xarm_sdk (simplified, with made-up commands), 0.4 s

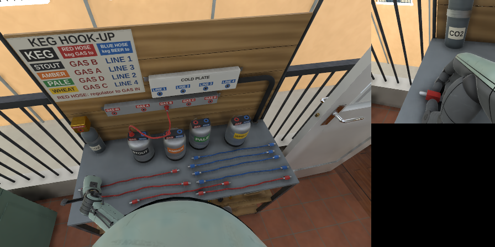R 468 497 -1, 3 55 -83, 100 -4 0, 5, tips 22 38 128, 24 72 130, 8 52 86, -14 48 76. Base. Camera 106 -7 953, 63 -5 -78, -9 -100 0
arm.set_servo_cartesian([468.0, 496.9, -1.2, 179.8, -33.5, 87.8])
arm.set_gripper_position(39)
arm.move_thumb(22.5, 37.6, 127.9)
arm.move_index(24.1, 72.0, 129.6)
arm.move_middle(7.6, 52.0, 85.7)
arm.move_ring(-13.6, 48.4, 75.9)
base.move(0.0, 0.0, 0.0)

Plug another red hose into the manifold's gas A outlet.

arm.set_servo_cartesian([466.4, 496.4, -6.5, 180.2, -33.9, 87.5])
arm.set_gripper_position(0)
arm.move_thumb(23.5, 49.3, 123.0)
arm.move_index(25.9, 61.5, 125.2)
arm.move_middle(8.7, 52.1, 79.2)
arm.move_ring(-13.7, 49.8, 71.4)
base.move(-0.1, 0.0, 0.0)
